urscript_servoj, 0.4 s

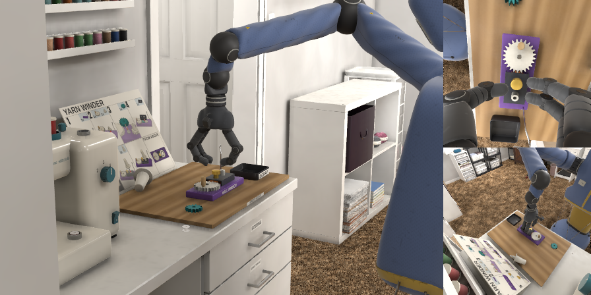R joints 119 15 -111 95 -74 26 152, 772 26 878, 1 0 -100, 96 28 1, 31, tips 0 -27 158, 15 26 160, -15 26 160. Torso joints 456. Camera -576 1587 1426, 63 -74 -23, -76 -65 0
servoj([2.0726, 0.2679, -1.9371, 1.6640, -1.2987, 0.4500, 2.6543])
rq_move(203)
set_thumb([0.000, -0.027, 0.158])
set_index([0.015, 0.026, 0.160])
set_middle([-0.015, 0.026, 0.160])
set_torso([0.456])

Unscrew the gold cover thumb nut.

servoj([2.0861, 0.2609, -2.0009, 1.6819, -1.2267, 0.4522, 2.6774])
rq_move(207)
set_thumb([0.000, -0.024, 0.158])
set_index([0.015, 0.024, 0.160])
set_middle([-0.015, 0.024, 0.160])
